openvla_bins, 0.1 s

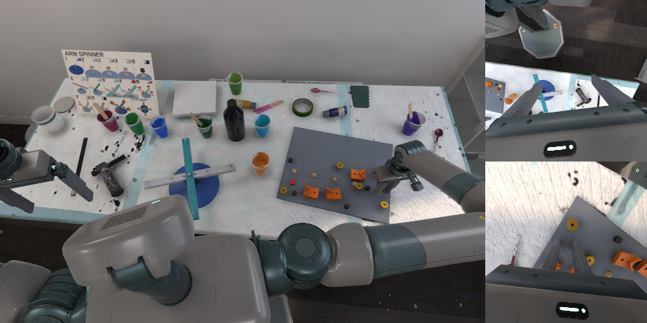R 523 109 1125, 7 51 85, -99 16 -2, 29. L -427 91 696, 7 51 86, -98 19 -3, 128. Base. Camera 1098, -7 -51 -86

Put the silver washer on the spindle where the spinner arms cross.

125 122 119 128 128 128 51 128 128 128 128 128 128 255 128 128 128
